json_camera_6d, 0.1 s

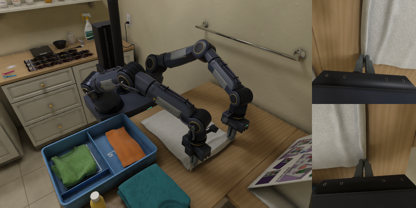R 157 240 828, 3 81 58, 60 45 -66, 4. L 352 153 944, 3 81 58, -59 -45 67, 7. Base. Camera 733, 0 -79 -61
{"right": {"position": [0.157, 0.240, 0.828], "rotation": [0.803, -0.365, 0.471, 0.595, 0.455, -0.662], "gripper": 0.004}, "left": {"position": [0.352, 0.153, 0.944], "rotation": [-0.805, 0.362, -0.469, -0.592, -0.454, 0.666], "gripper": 0.007}, "base": [0.000, 0.000, 0.000]}

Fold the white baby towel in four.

{"right": {"position": [0.153, 0.231, 0.827], "rotation": [0.803, -0.363, 0.473, 0.595, 0.447, -0.668], "gripper": 0.002}, "left": {"position": [0.349, 0.144, 0.943], "rotation": [-0.805, 0.361, -0.471, -0.593, -0.451, 0.667], "gripper": 0.008}, "base": [0.000, 0.000, 0.000]}
